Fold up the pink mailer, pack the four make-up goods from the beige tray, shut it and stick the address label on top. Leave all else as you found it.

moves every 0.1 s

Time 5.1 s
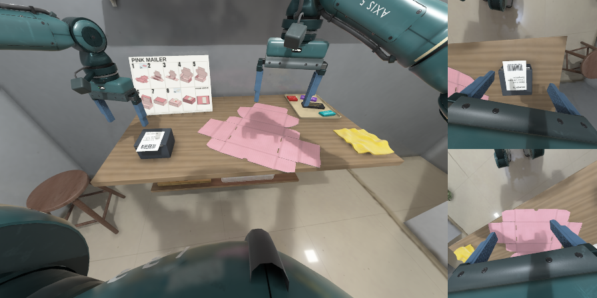C543 R536540342500600500402500519110e584515294 L425561353500600501402500520110e390498286 E512543

hold
R500497500 L500497500
R500491500e500491500 L500491500e500491500
R500482500e500482500 L500483500e500482500
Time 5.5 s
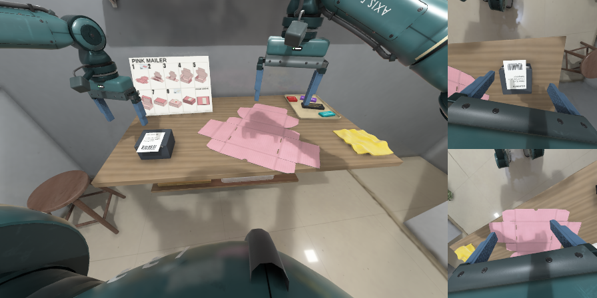C543 R536539342500600500402500519110e584515294 L425560353500600501402500520110e390497286 E512543

R500476500e500477500 L500476500e500477500
R500474500e499476500 L500474500e500477499
R500475500e499476500 L500475500e500477499
R500477500e500477500 L500477500e500478500
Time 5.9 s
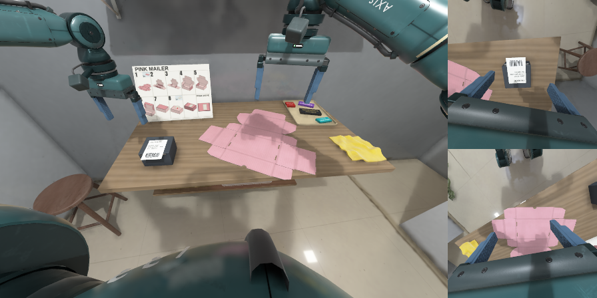C543 R536538342500600500402500519110e584516294 L425559353500600501402500520110e390498286 E512543

R500481500e501479500 L500481500e500479500
R500486500e502483500 L500487500e499481501
hold
L500499500
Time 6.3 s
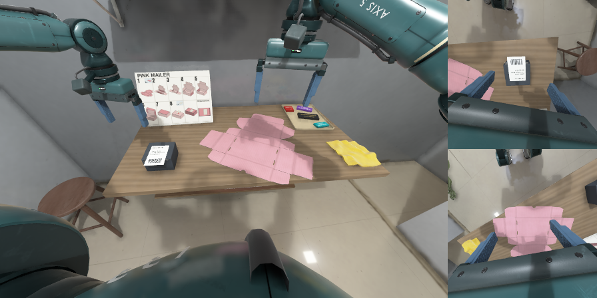C543 R536540342500600500402500519110e584516294 L425562353500600501402500521110e390498286 E512542

hold
hold
hold
hold
B502497502
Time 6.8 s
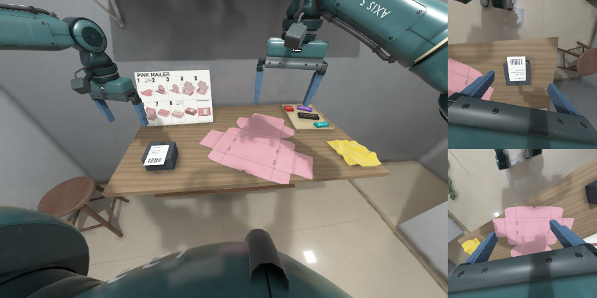C543 R536540342500600500402500519110e584516294 L425561353500600501402500520110e390498286 E512542

B505492506
B508487510
B510482513
B513478517
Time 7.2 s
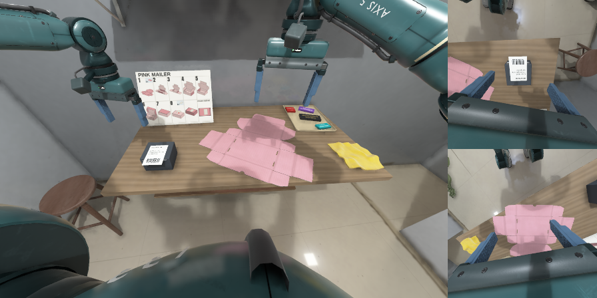C543 R536540342501600500402501519110e585516294 L425561353500600501402500520110e390498286 E512543

B516474520
B518470522
B520467524
B521465526
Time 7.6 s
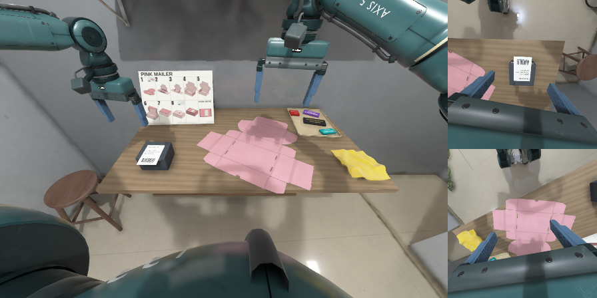C543 R536540342501600500402501519110e585516294 L425561353500600501402500520110e390498286 E512543

B522465527
B523464528
B523463528
B522464527
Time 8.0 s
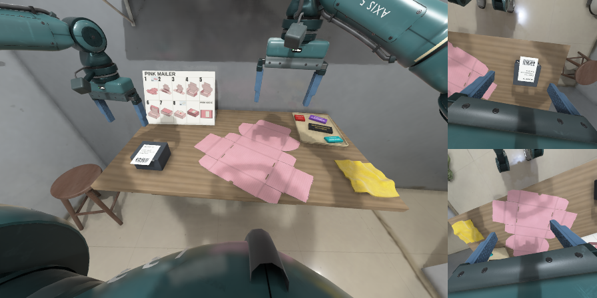C543 R536540342501600500402501519110e584515294 L425561353500600501402500520110e390498286 E512543

B521466526
B519469524
B517471522
B515474520
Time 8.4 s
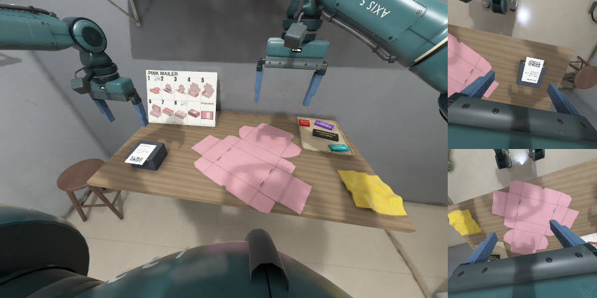C543 R536540342500600500402500519110e584516294 L425561353500600501402500520110e390498286 E512543

B513478516
B511483513
B508488509
B504493506
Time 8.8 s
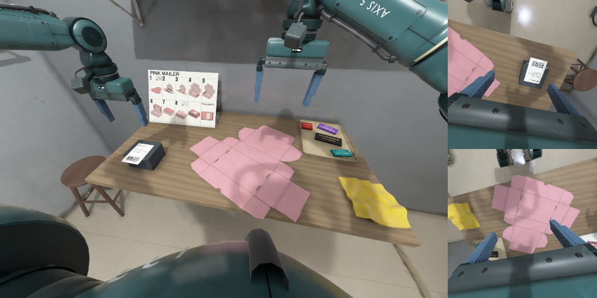C543 R536540342500600500402500519110e585516294 L425561353500600501402500520110e390498286 E512543

hold
hold
hold
hold
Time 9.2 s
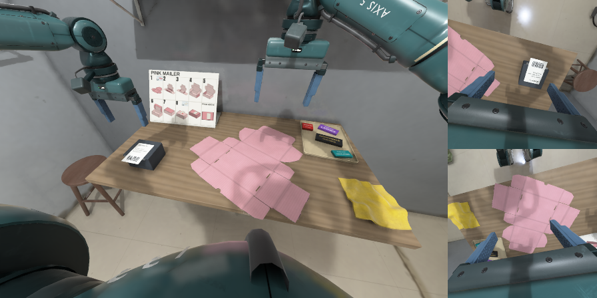C543 R536540342500600500402500519110e585516294 L425561353500600501402500520110e390498286 E512543

hold
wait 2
E488499
E461498
E431497
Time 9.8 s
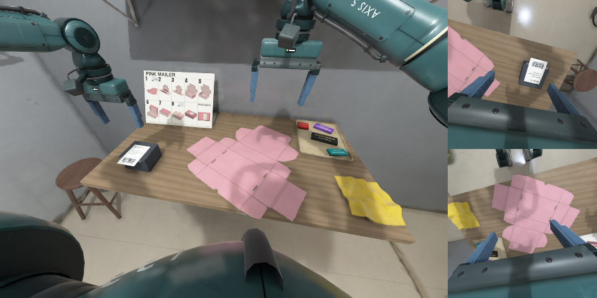C542 R533540343500600500401500517110e583516296 L422561351500600501402500518110e389498283 E510542

E411496
E412496
E436497
hold
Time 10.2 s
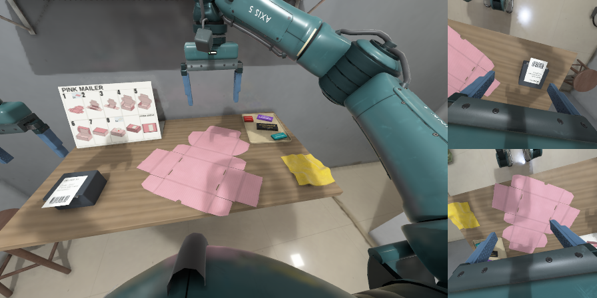C541 R489540347500600500402500479110e553516322 L383561313500600501402500480110e377498238 E489541

hold
hold
hold
hold
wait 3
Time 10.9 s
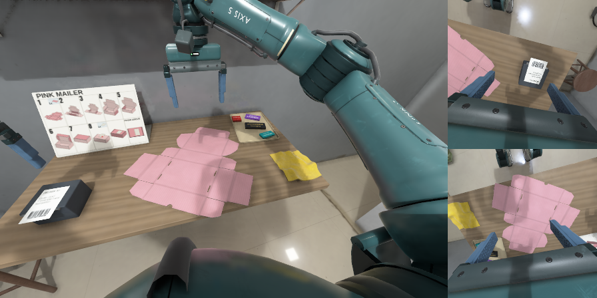C541 R484540346500600500403500475110e548516324 L379561307500600501403500476110e377498232 E486541

L497499498500499500500
L494499496501498500500
L490498493501497500500
L487498490502496500500
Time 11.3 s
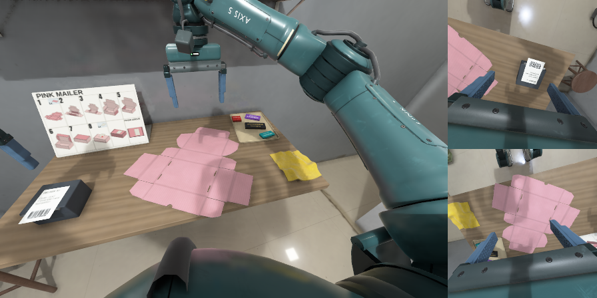C541 R484540346500600500403500475110e548516324 L376561306500600501404500473110e376499230 E486541

L483498488502495500500e497503484
L481499486502494500500e497503482
L480500484502494500500e495507480
L481502482503493499500e494512477
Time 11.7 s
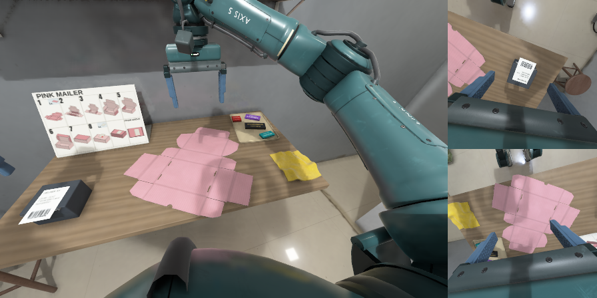C541 R483540346500600500403500475110e548516324 L367561299500600506407502464110e374502222 E486541

L481504481503493499500e494515476
L482507480503493498500e494517477
L484511481503493497500
L488514484503494496500
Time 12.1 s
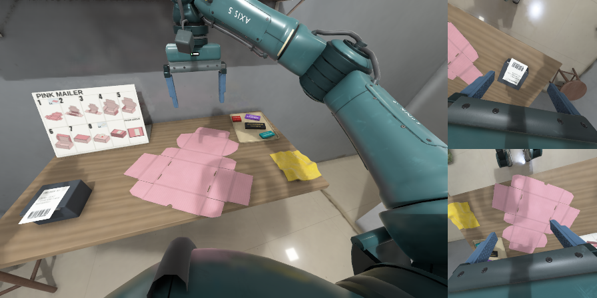C541 R484540346500600500403500475110e548516324 L360564290503599511411508454110e371509211 E486541

L492517487503495495500
L496519490503496495500
L501522495503498495500
L507523501503500494500e495532496
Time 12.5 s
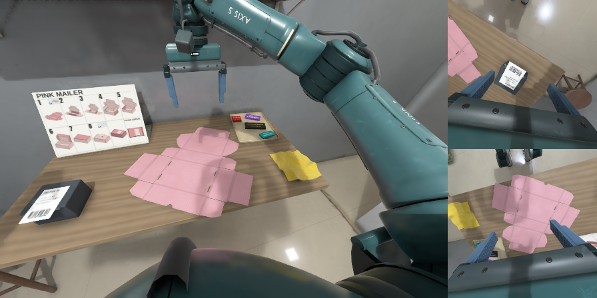C541 R484540346500600500403500475110e548516324 L359573287510598516415517451110e369522205 E486541

L512523507503501494500e494537503
L517522513503503495500e494535507
L522520519503505495500e495535513
L526516523503506496500e497533518
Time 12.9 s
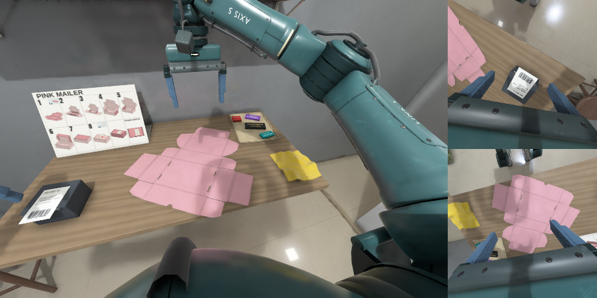C541 R483540346500600500403500474110e548516324 L367582293519596520414526457110e367538208 E486541

L530512528504508497500e498528524
L533508531504509499500e499523528
L535503532503510500500e500518532
L536499532503511502500e501512533
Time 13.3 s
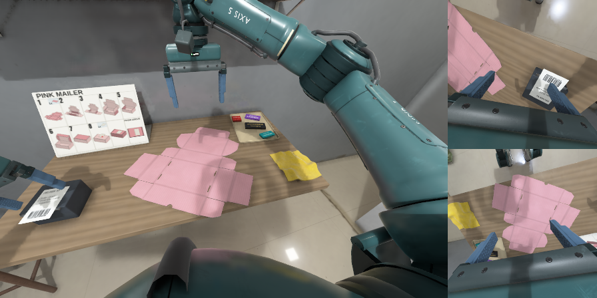C541 R484540346500600500403500475110e548516324 L379585305523595521410529468110e366548220 E486541

L535495531504511504500e502507534
L533493529504511505500e504504536
L531492528503510506500e505501535
L528491526503509507500e506495535
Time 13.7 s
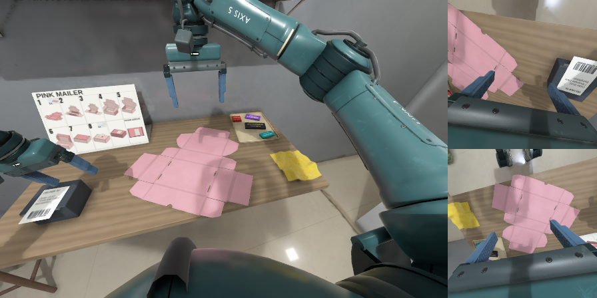C541 R483540346500600500403500475110e548516324 L396582319519596522403522487110e368550235 E486541

L524490523502508509500e506492531
L520490521502507510500e507489530
L517490519502505510500e507488526
L513490517502504509500e507487523
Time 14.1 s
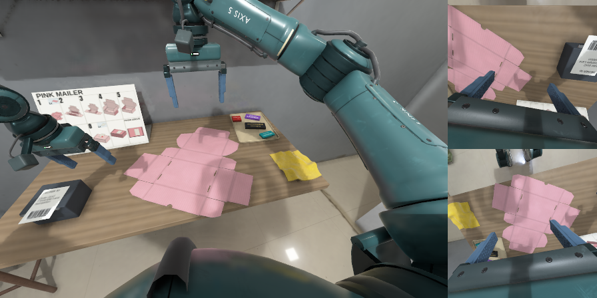C541 R484540346500600500403501475110e548516324 L403578327508597523401510495110e371546248 E486541

L510491514502504509500e506488518
L508492512502503508500e507490517
L507492510502502507500e505491512
L505494508502501506500e505492511
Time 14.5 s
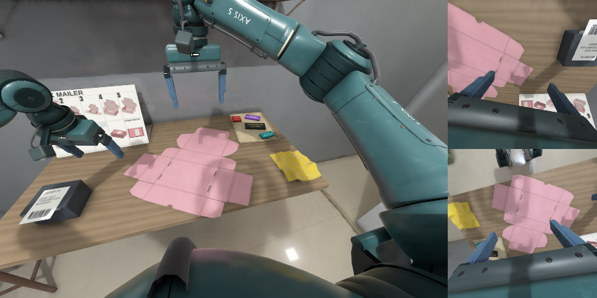C541 R483540346500600500403500475110e548516324 L407574333496596526400496500110e373541256 E486541

L503496505501501504500e503493507
L502497503501501502500e502496504
L500498501500500501500
hold
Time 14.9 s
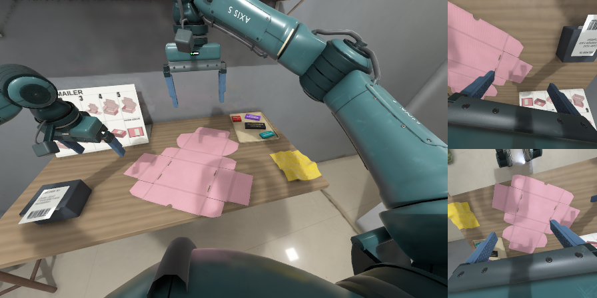C541 R483540346500600500403500474110e548516324 L408573334494596527400493501110e374539258 E486541

hold
hold
R500524504500504500500e509502501 L500515512501500500481
R500547509500509500500e515506502 L499531524501500500462
R501558512500511500500e513514504 L499538530
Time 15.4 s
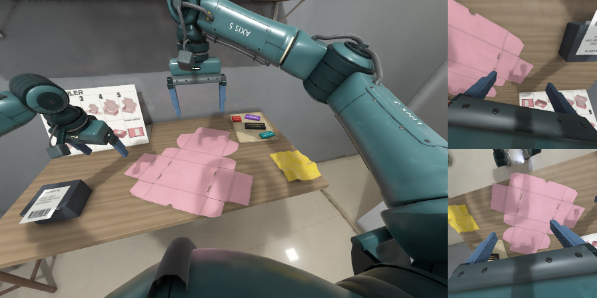C541 R483550348501600500402501481110e551517325 L408579339493596527400493500098e376542260 E486541

R501557511500511500500 L499537530500500500460
R500557510500511500500 L499536529500500500464
R500557510500511500497 L499536529500500500460
R501557511500511500500 L499536529501500500463
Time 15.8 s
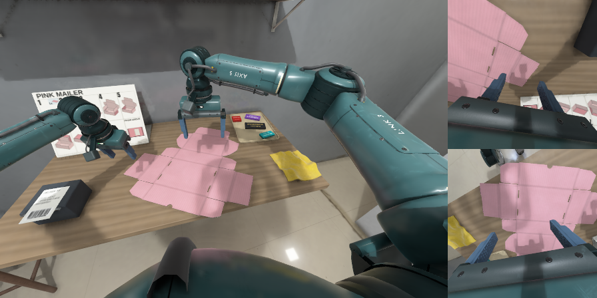C541 R483575352501600500400501497107e553528327 L407595352494596526400493500062e382548269 E486541

R501556511501510501500 L499536529501500500460
R501556510501510501500 L499536529501501500461
R501557510500511500500 L499536529501501501463
R500557510500511500500 L500533525
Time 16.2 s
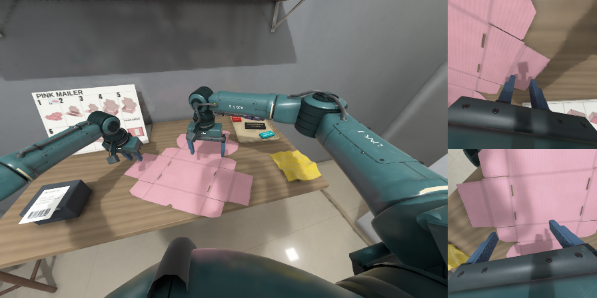C541 R484596356500600500401500511107e552540327 L406609363494596527400493501030e392555277 E486541

R500555510501510500500 L500527520501500500474
R501546507501508500500 L499523512
R501537505500505500500 L499521506
R500529503500503500503 L500519502
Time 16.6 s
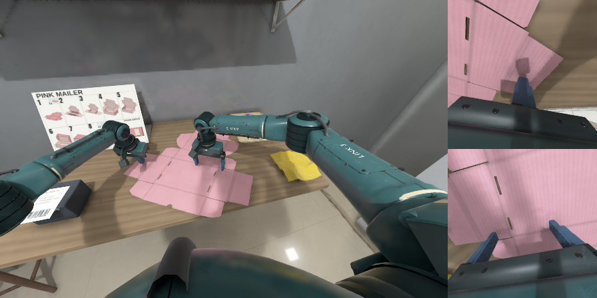C541 R484618360500600500403500525107e549550326 L406620370494596527400493501000e399559281 E486541

R500524501 L501516501
R500513500501500501496 L500509500
hold
hold
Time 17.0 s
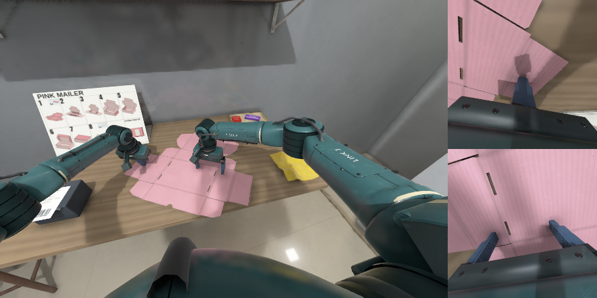C541 R484625361500600500404500527107e548553326 L406624371493596528400493501000e400561282 E486541

hold
hold
R500505500 L500509500
R500504500 L500510498499499500500e500500500
R500503499499496500500 L500511488499495500500
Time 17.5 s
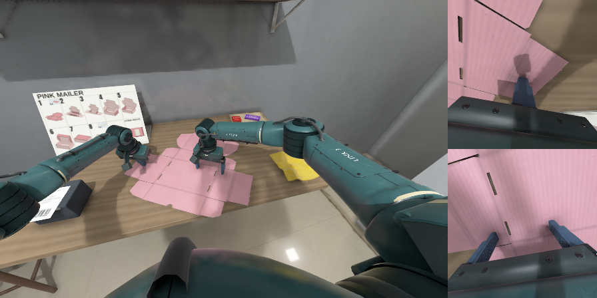C541 R484625361500600500403500526106e548553326 L406624371493595529400492500000e400560282 E486541

R501503499499492500500 L500511475498492500500
R502503498500489500500 L501511466497490499500
R503503499500489500500 L502512465497490499500
R503503499500489500500 L503512465498490500500
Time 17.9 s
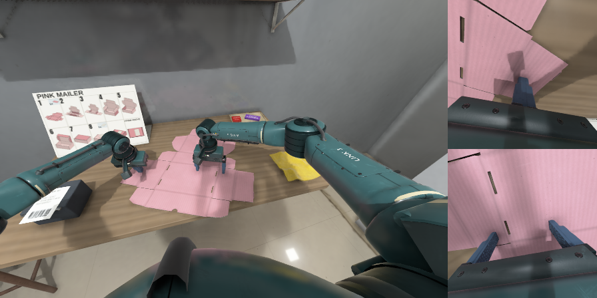C541 R484625360500600500401500513105e549553326 L406624361490595528401493487000e391561275 E486541

R503503499500490500500 L504512465497490500500
R503503499500490500500 L505512464496489499500
R502504500500490500500 L506512464496489499500e487502483
R502503500500489500500 L507512465497490499500e489501486
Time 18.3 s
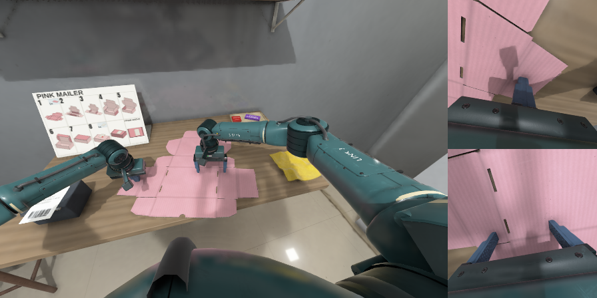C541 R485624359500600500400500497105e550553326 L409624347485595527405493470000e384561267 E486541

R503503499500489500500 L509512465496490499500
R503503500500490500500 L510512465496490499500
R503503500500490500500 L512512465496490500500
R503503500500490500500 L513512466497490500500
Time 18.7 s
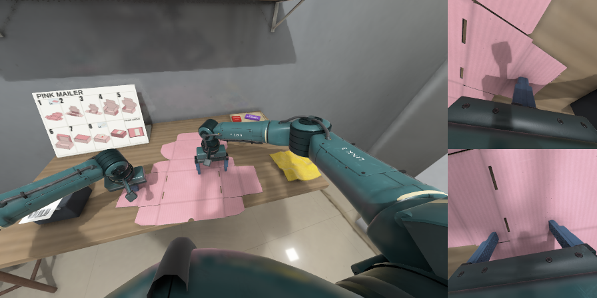C541 R487624359500600500401500483105e552552326 L412624337482595525409494458000e381562262 E486541

R503503500500490500500 L513512468496490499500
R502503500500494500500 L509512477496494499500
hold
hold
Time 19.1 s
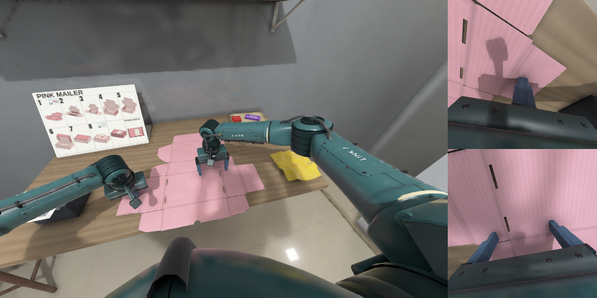C541 R487624359500600500403500474105e553552326 L415624330480595523414494450000e380563259 E486541

hold
hold
L508495491
L516481487497501499500
L524476487501503500500
